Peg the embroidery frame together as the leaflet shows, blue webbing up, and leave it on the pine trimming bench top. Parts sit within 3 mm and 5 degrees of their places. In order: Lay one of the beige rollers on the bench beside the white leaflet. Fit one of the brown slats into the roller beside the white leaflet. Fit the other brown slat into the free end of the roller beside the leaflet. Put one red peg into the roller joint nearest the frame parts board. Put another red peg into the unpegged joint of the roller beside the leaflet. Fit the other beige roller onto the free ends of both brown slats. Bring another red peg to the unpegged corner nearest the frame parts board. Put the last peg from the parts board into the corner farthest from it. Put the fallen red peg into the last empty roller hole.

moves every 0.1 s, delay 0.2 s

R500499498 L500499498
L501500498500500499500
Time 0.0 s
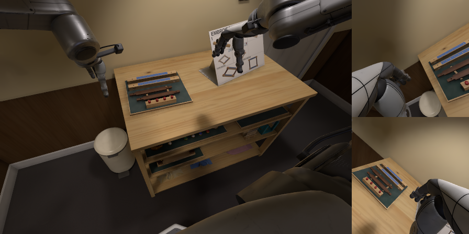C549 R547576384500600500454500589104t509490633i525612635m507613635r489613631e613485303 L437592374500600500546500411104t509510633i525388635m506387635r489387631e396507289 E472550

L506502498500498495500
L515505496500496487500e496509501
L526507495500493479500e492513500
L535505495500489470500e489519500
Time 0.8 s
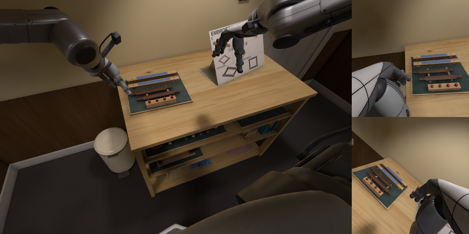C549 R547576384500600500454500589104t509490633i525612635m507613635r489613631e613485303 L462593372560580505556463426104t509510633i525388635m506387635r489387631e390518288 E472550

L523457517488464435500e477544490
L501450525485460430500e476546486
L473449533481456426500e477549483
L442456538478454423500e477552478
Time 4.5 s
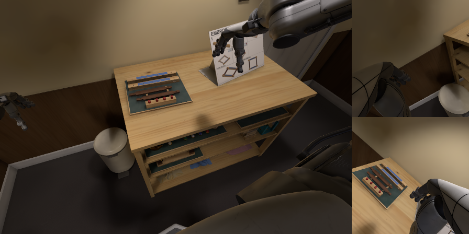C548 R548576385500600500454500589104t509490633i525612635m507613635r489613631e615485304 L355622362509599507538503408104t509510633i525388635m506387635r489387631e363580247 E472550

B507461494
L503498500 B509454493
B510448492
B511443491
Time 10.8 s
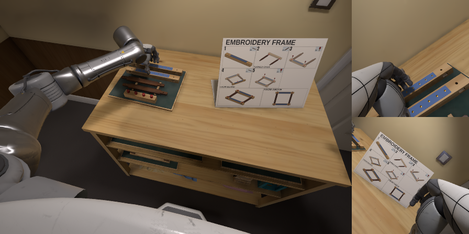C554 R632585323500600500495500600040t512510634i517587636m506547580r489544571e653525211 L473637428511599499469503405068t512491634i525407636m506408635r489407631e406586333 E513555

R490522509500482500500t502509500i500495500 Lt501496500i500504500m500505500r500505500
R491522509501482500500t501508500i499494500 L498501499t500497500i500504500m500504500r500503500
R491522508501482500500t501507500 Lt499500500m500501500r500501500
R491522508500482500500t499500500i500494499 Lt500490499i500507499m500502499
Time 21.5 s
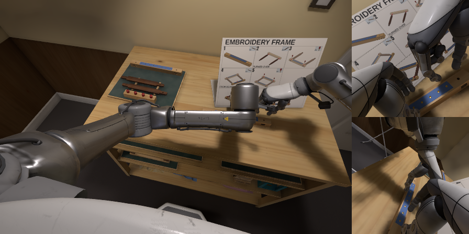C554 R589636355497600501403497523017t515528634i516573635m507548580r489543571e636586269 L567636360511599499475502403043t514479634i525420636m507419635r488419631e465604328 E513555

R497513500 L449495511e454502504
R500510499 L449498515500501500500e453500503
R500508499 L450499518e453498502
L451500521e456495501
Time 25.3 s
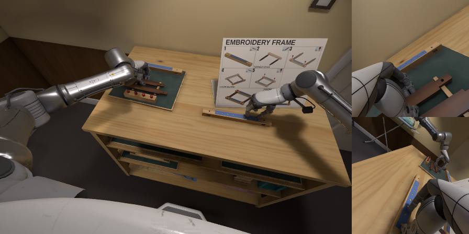C554 R587645357497600501402496521017t515528634i516573635m507548580r489543571e635590270 L464646415511599500469503405023t515469634i525430635m507430635r488431632e393590322 E513555

L506466491500502500500t503471489
L517474478500506500500t503471489
L528488465500511500500t503472490i498517494m500508497r501504499
L532496459500513500500t502473490
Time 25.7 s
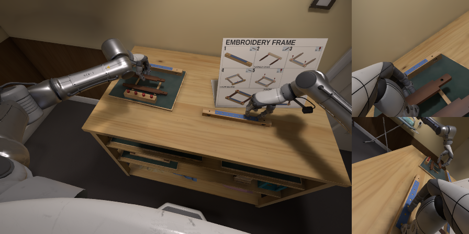C554 R588645357497600501402496521017t515527634i516573635m507548580r489543571e635590270 L468635410511599500465504407022t515469634i525430635m506430635r488431631e390586323 E513555

L534498457499513500500t502473491i498516495
L534500456499513500500t502474491m500507498e502501501
L534500457499514500500t502474491e504503502
L534499457499514500500t502475491e507506502
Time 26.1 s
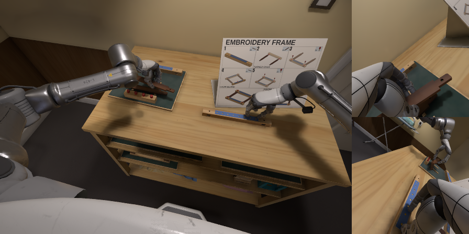C554 R587645357497600501402496521017t515528634i516573635m507548580r489543571e635590270 L482634391510599498447503415023t515469634i524430636m506430635r489431631e389587321 E513555

L534500457499513500500t502476492i499515495e509507503
L534500457500513500500t502476492
L534500457500513500500t502477492
L534499457499513499500t502477493i498514496
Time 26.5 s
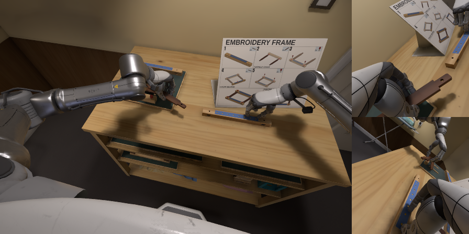C554 R587645357497600501402496521017t515528634i516573635m507548580r489543571e635590270 L497634373509600496431503427023t515469634i525430636m506430635r489431632e393590322 E513555

L534499457499513499500t502477493
L533498458499513500500t502476492
L533498458499513500500t502476492m500506498
L534499457500513500500t502477493
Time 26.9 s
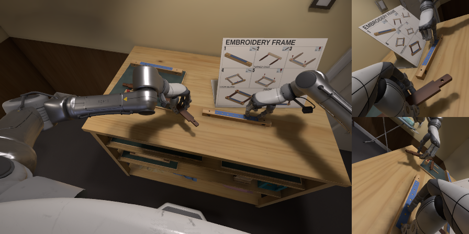C554 R587645357497600501402496521017t515528634i516573635m507548580r489543571e635590270 L511634354508599494418503442023t515470634i525431636m506431635r489431631e400595324 E513555

Rt500501501 L533499457500513500500t502477493
L533499458499513500500t502476493
L533499458499513500500t502477493
L533499458500513499500t502477493i499513496
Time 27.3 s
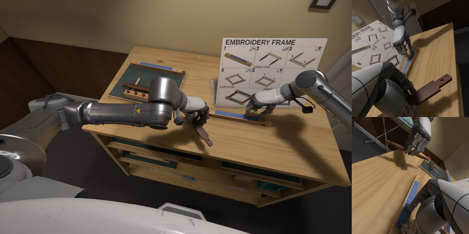C554 R587644357497600501402496521016t515528635i516573635m507548580r489543571e635590270 L526634335506600492409503459023t515470634i525431636m507431635r489431631e412600327 E513555

L534499458500513499500t502477493
L537499461499514500500t502478493
Rt500500499 L541499467500514500500t502478493m500505498e546498512
L546500476500514500500t502478493i498512496e549493512
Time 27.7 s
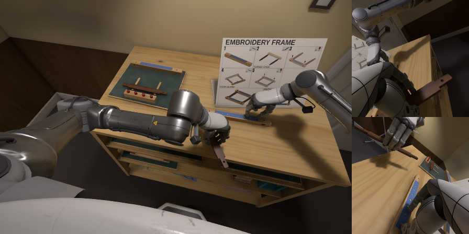C554 R587644357497600501402496521016t515528635i516573635m507548580r489543571e635590270 L541634317505599491402503479023t515470634i525431636m507431635r489431631e429604330 E513555

L550500486499515500500t502478493
L552500496499514499500t502478493
L552501503500513499500t502477493i499513496
L552502507500513499500t502476492m499506498
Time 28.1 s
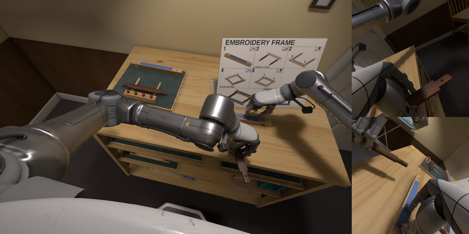C554 R587645357496600501402496521016t515528634i516573635m507548580r489543571e634590270 L563634310502599490400502501023t515470634i525431636m507431635r489431631e452599335 E513555

Rt500499500 L550505509500512499500t502476492
L542511508500510498500t502477493r499504499
L531518506500507498500t502477493
Rt500499501 L519524505500504499500t502477493
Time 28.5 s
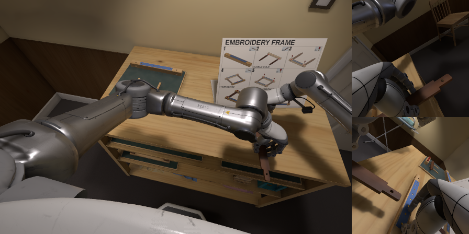C554 R587645357496600501402496521016t515528634i516573635m507548580r489543571e634590270 L584638312499599489402501520023t515470634i525431636m506431635r489431632e473592335 E513555

L511527504500502499500t502477493
Rt500499501 L504523502t502477493
L500516501t502477493
L499508501t502477493
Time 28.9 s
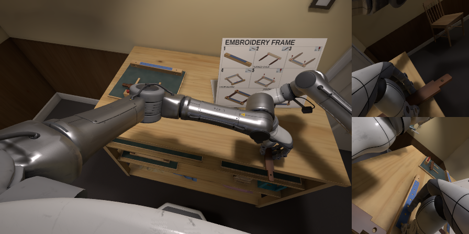C554 R587645357496600501402496521016t515528634i516573635m507548580r489543571e634590270 L591649313499599489403502525023t515470634i525431636m506431635r488431632e479594331 E513555

Lt502477493
Rt500499500 Lt502477493m500505498
Lt502477493
Lt502477493
Rt500498500 L497499501500501500500t502477492
L497498503t502476492
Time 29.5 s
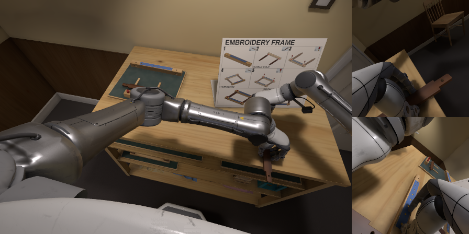C554 R587645357496600501402496521016t515528634i516573635m507548580r489543571e634590270 L591651314500599489403503524023t515470634i525431636m506431635r488431632e479595331 E513555

L498498505t502476492m500506498
Rt500498501 L499498505t502475492i498514496
L500499506t502475492
L501499507t502475492
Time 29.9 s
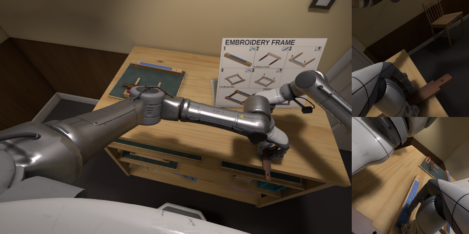C554 R587645357496600501402496521017t515528634i516573635m507548580r489543571e634590270 L590651315500599489403503525023t515470634i525431636m506431635r488431632e479594331 E513555

L502498509t501476492
L502499512t501477492
L502499513t501477493r501504498
L502499512t501477493i498513496
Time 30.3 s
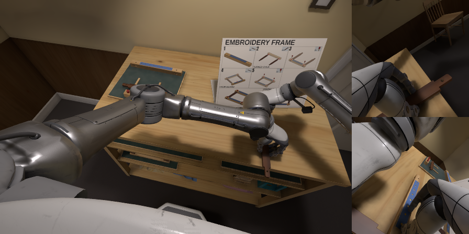C554 R587645357496600501402496521016t515528634i516573635m507548580r489543571e634590270 L591651319500599489403502525023t515469634i525431636m507431635r488431632e480593332 E513555

L501499509t501477493
L500499505t501478493m500505498r500503499
L499498502t501478493
Lt501477493
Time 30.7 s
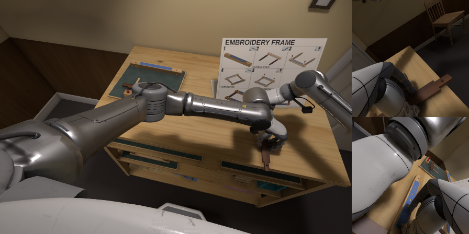C554 R587645357496600501402496521016t515528634i516573635m507548580r489543571e634590270 L592651324500599489403503525023t515470634i524431636m507431635r489431631e482591332 E513555

L499499501t501477493
Lt501477493
Lt501477493
Lt501477493
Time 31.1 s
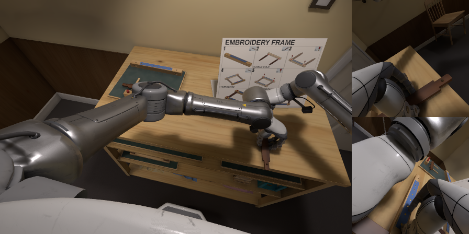C554 R587645357496600502402496521017t515528634i516573635m507548580r489543571e634590270 L592651324500599489403503525023t515469634i524431636m507430635r489431631e482591332 E513555

Rt500498500 Lt500485496i500509498m500504499r500502499
Lt500496500i500502500m500501500r500501500
L499498499t500501500i500499500m500499500r500499500
hold
Rt500499500 L499496500t500500499i499499499m500499499r500499500
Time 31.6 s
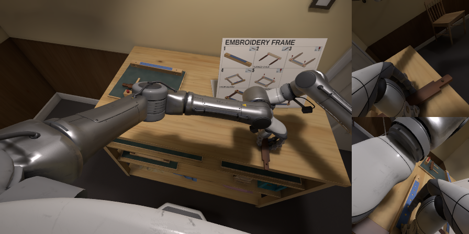C554 R587645357496600502402496521017t515527634i516573635m507548580r489543571e634590270 L592650324500599489403503525025t515471635i525430636m507430636r489430631e482591332 E513555

L499491500t500500499i500499500m500499500r500499500
L498483499t500503500i500496500m500496500r500496500
L495471500500499500500t499507500i500493500m500493500r500492500
L488465504500497500500t499509500i500491500m500490500r500490500
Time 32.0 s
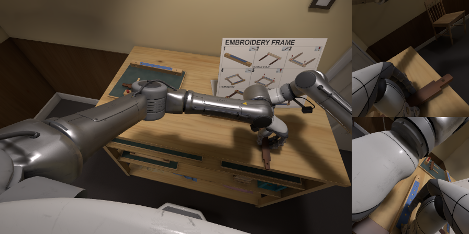C554 R587645357496600501402496521017t515527634i516573635m507548580r489543571e634590270 L592647325500599489403503525028t515472634i524428636m507428635r489428631e481589333 E513555

Rt500499500 L474469510500492500500t498510500i500490500m500489500r500489500
L460478515500488500500t499506500m500493500
Rt500500501 L452488519500486500500
L450496521499485500500
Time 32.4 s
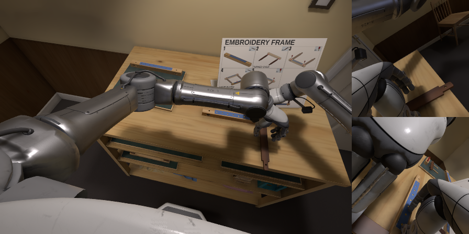C554 R587645357496600501402496521017t515527634i516573635m507548580r489543571e634590270 L582634329501600490401503514051t513483634i524416636m507416635r489416631e468587339 E513555

L450499522499485500500r500499500e449507503
L450500523500485501500
L450500524500484501500
Rt500499500 L451500525499484500500
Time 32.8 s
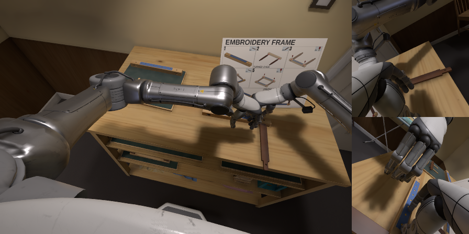C554 R587644357496600501402496521017t515528635i516573635m507548580r489543571e634590270 L564632338504599490400504494052t513484634i524415636m507415635r488415631e451589341 E513555

L452500527499485500500
L453501528500485501500
L454501528500484501500
L454501528500484500500
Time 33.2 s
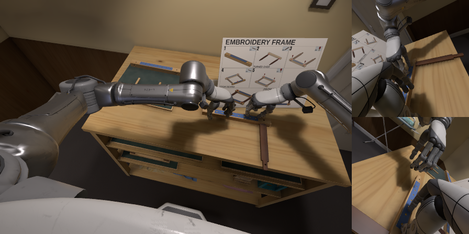C554 R587644357496600501402496521016t515528634i516573635m507548580r489543571e635590270 L540632351507599491406503467052t513484634i524415636m507415635r488414631e426592337 E513555

L454501529500485500500
L455500529500485501500
Rt500499499 L455500529500485501500
L455501529500485500500
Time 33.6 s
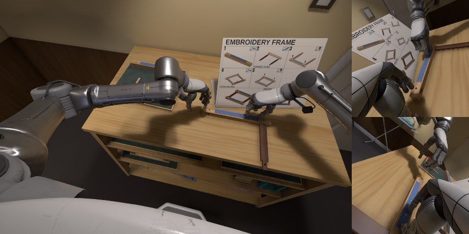C554 R587644357496600501402496521016t515528634i516573635m507548580r489543571e635590270 L521632365509599493416503446052t513484634i524415636m507415635r488414631e410592332 E513555

L455501529501484500500e474493488
L455500529501484501500e476492489
Rt500499501 L455500528500485501500
L455500529500485500500
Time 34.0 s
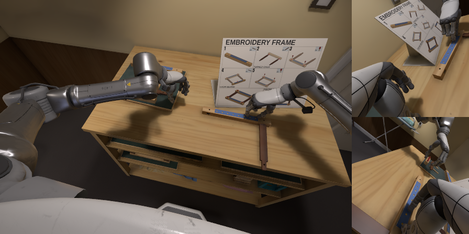C554 R587645357496600501402496521017t515528633i516573635m507548580r489543571e635590270 L501633378510599495432503427052t513484634i524415636m507415635r488414631e397589326 E513555

L455500529500484500500
L455501528501484500500
L455500529501484501500
Rt500498501 L458503527500485501500
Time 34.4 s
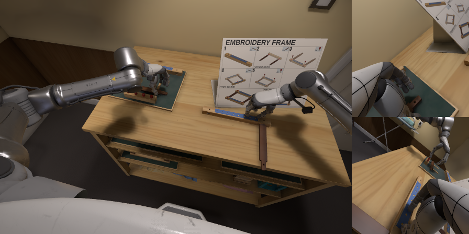C554 R587645357496600501402496521016t515528634i516573635m507548580r489543571e635590270 L481633392511599497451503413052t513484634i524415636m507415635r488414631e389587321 E513555

L466510522500488500500
L475517516501492500500
L487517508501495501500
L497513502
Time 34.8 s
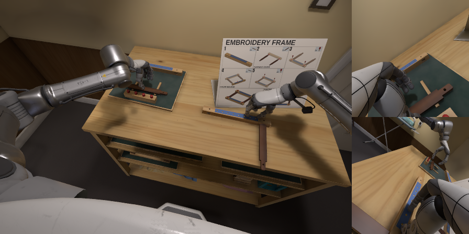C554 R587645357497600501402496521017t515527634i516573635m507548580r489543571e635590270 L466638402512599499467503406052t513484634i524415636m507415635r488414631e386588318 E513555

L500506499
Rt500499500
hold
hold
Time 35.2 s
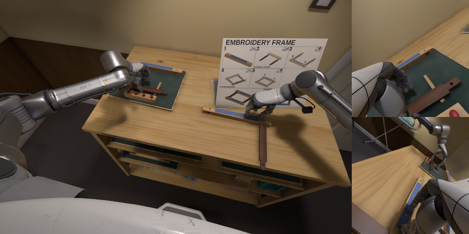C554 R587645357497600501402496521017t515527635i516573635m507548580r489543571e635590270 L464642403511599500469503405052t513484634i524415636m507415635r488414631e386590317 E513555

hold
hold
L502499499
hold
hold
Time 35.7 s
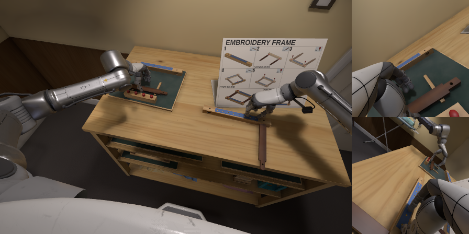C554 R587645357497600501402496521017t515527634i516573635m507548580r489543571e635590270 L464642403511599500469503405052t513484634i524415636m507415635r488414631e386590317 E513555

L500505498t500499500i500502500m500501500r500501500
Rt500499500 L499512497t501496500i500505500m500504500r500504500
Rt500499500 L499513497t501492500i500508499m500508500r500508500e501503499
Rt500499500 L499511497t502490500i500510499m500510500r500510500e501502499
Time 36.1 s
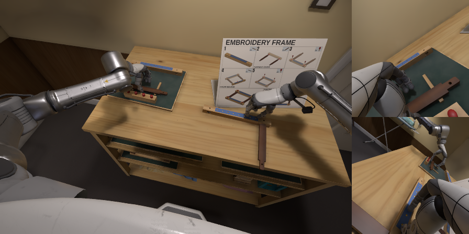C554 R587645357497600501402496521017t515527634i516573635m507548580r489543571e635590270 L465644402511599500469503405049t513482634i524417636m507416635r489415631e387591316 E513555

Rt500500501 L499506497t502490500i500511500m500511500r500511500e502504499
Rt500500501 L500502498t502490500i500510500m500511500r500511500
Rt500500501 Lt500495499i500503499m500502499r500506500
Rt500500499 Lt501485495i499507497m499503498r500504500
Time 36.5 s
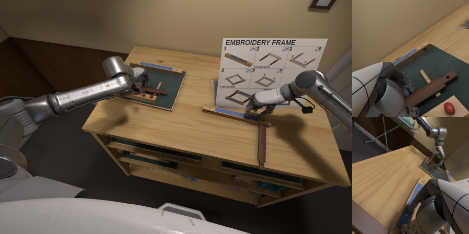C554 R587644357497600501402496521017t515528635i516573635m507548580r489543571e635590270 L464647402511599500469503405026t515471634i525429636m507429636r489429631e387592316 E513555

Rt500499499 Lt502474490i499512495m499505497r500504499
L500498499t502473490i499514495m499507497r500505498
L500492499t502474491i499516495m500508497
L501484499500501500500t502475491
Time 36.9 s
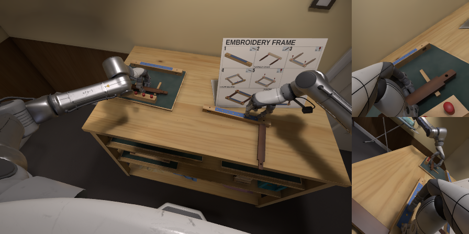C554 R587645357497600501402496521016t515528634i516573635m507548580r489543571e635590270 L464647402511599500469503405023t516468633i525429635m506429635r488430632e387592315 E513555

L503472496500503500500t502474491
Rt500499501 L508466490500505500500t502474491m500507498r500504499
L518475481500511500500t502474490
L527489472500516500500t502473490
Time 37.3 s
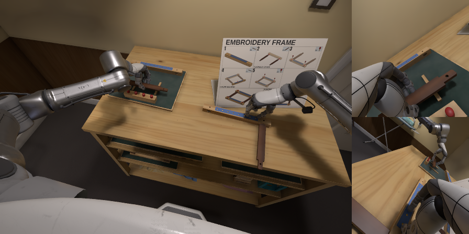C554 R587645357496600501402496521016t515528634i516573635m507548580r489543571e635590270 L466637400511599500465503406023t515468634i525430635m507430634r488431631e385587317 E513555

L530496469500519500500t502474491
L531499468499519500500t502474491
Rt500498500 L531499468499519500500t502474491
L531499468499519499500t502474491
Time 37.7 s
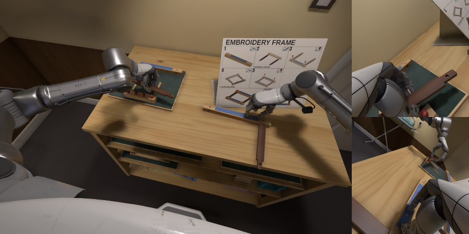C554 R587645357497600501402496521016t515528634i516573635m507548580r489543571e635590270 L478634387510599497442503419023t516468634i525430635m507430635r488430631e385585318 E513555

L531499468500519499500t502474491
L532499468500520500500t502474491r500505498e510496512
L532500467499520500500t502474491e513495514
L531499468499519499500t502474491
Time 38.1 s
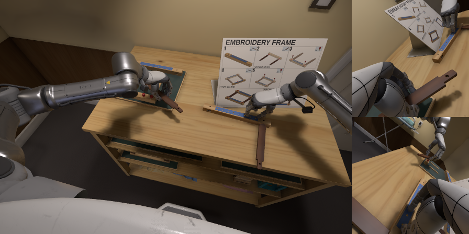C554 R587645357497600501402496521017t515527634i516573635m507548580r489543571e635590270 L492634373508599494421503439023t516468634i525430635m507430635r488430631e388584322 E513555

Rt500499501 L531499468500519499500t502474491r500504499
L531499468500519500500t501474491
L531499468500519500500t501474491
L531499468499519500500t501474491
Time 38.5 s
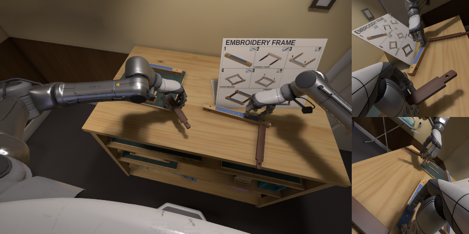C554 R587645357497600501402496521017t515527634i516573635m507548580r489543571e635590270 L506634359507599492406503465023t515468634i525430635m507430635r488430631e395584327 E513555

L531499468499519500500t501474491
Rt500499500 L531499469500519500500t501474491
L531500468500519500500t501474491
L530503468499518500500t501474491
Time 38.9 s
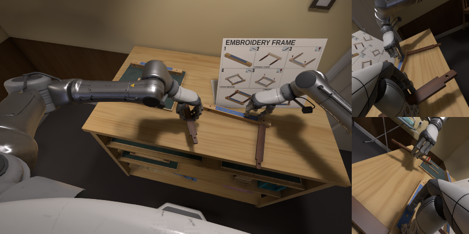C554 R587645357497600501402496521017t515528635i516573635m507548580r489543571e635590270 L519635345503599490400503494023t515468634i525430635m507430635r488430631e406584334 E513555

L526510472499516499500t501474491
L522517477500514499500t501474491
L515524484500510500500t501474491
L509527490500505500500t501474491
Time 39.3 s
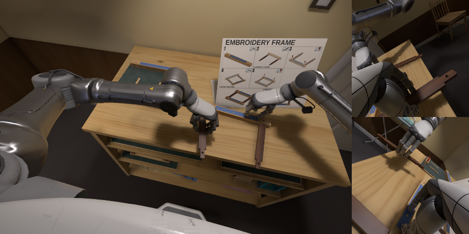C554 R587645357497600501402496521017t515528634i516573635m507548580r489543571e634590270 L530639332501599489402503519023t515468634i525430635m507430635r488430631e418587338 E513555

L503524495500502499500t501474491r501505498
L500517498t501474491
L499509499t501474491
Lt501473490r500504499
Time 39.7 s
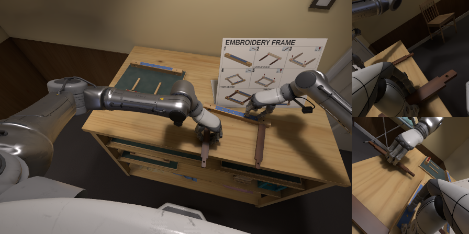C554 R587645357497600501402496521017t515528634i516573635m507548580r489543571e634590270 L533649330501599489403503524023t515468634i525430635m507430635r489430631e422591337 E513555

Lt501473490
Lt501474490
Lt501474490
Rt500499500 Lt501474491
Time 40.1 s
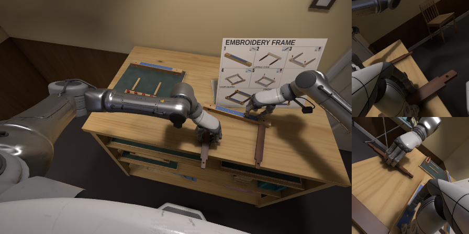C554 R587645357497600501402496521017t515528634i516573635m507548580r489543571e634590270 L533650330501599489403503524022t516468633i525430635m507430635r489430631e422592336 E513555

Lt501474491
L498499499t501474491r500505498
Lt501474491
Lt501474490m500506498
Lt501473490r500504499
Lt501473490
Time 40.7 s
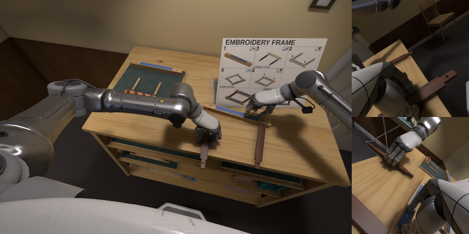C554 R587645357496600501402496521017t515528634i516573635m507548580r489543571e634590270 L533650330501599489403503524023t515468633i525430635m507430635r489430631e421592336 E513555

Rt500498500 L499499502500501500500t501474491
L498500505500503501500t501474491
L497500509500505501500t501474491
L496499512500506500500t501474491
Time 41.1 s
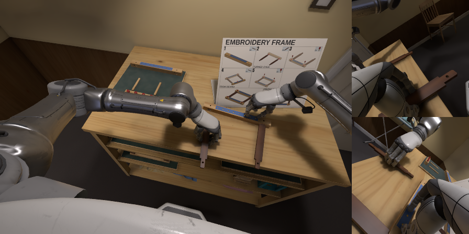C554 R587645357496600501402496521017t515527634i516573635m507548580r489543571e634590270 L532650331500599489403503526023t516468633i525430635m507430635r489430631e422591337 E513555

L495499514500506500500t501474490
L495499515499507500500t501474490
L496499513499506501500t501474491
Rt500500501 L497499511500505501500t501474491r500505498
